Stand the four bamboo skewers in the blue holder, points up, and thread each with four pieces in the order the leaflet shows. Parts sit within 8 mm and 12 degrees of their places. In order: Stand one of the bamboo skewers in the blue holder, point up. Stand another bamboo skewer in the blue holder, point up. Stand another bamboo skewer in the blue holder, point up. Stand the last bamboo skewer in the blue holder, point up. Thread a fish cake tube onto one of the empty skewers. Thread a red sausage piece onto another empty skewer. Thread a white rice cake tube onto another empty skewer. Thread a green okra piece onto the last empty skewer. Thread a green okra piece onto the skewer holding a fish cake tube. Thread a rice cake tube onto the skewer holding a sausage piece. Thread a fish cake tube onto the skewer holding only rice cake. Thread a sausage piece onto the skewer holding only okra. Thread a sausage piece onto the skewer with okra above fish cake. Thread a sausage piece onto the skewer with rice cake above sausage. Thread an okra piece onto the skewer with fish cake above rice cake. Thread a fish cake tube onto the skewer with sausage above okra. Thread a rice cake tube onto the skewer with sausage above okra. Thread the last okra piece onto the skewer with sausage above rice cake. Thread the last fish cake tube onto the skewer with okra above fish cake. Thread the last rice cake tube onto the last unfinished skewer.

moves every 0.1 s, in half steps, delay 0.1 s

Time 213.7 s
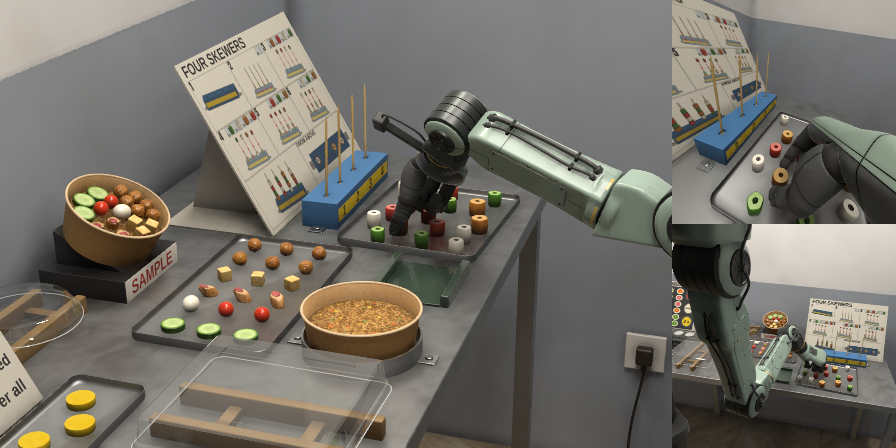C523 R523665646460591514535500594012t520534648i521578650m508552590r486549579e610633563

Rt500503500i501495500
Rt500503500i501495500
R500496500t500501500i500497499
R500476500t500507498i500493497m500500498r500500498
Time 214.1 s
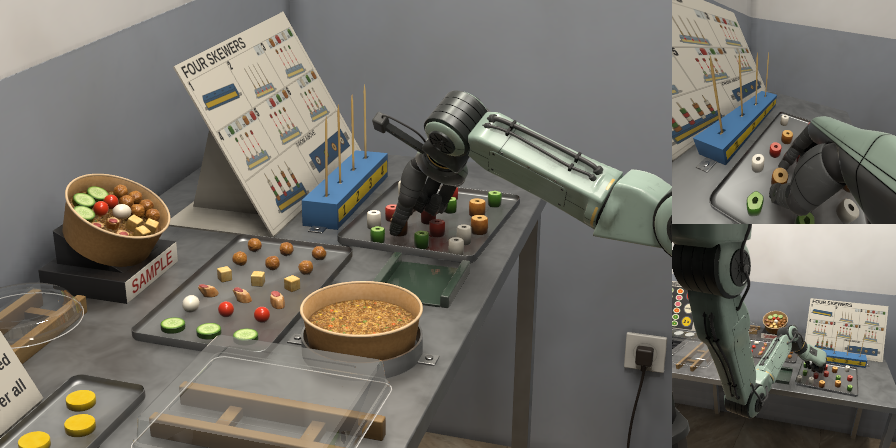C523 R523665646460591514535500594010t520535649i521575650m508552590r486549579e610633563

R496450502t501513496i502488496m500500496r500500496
R489426507t501515496i502487496
R481412513i502487496m500500496r500500497
R470410524i502486496m500500496r500500497
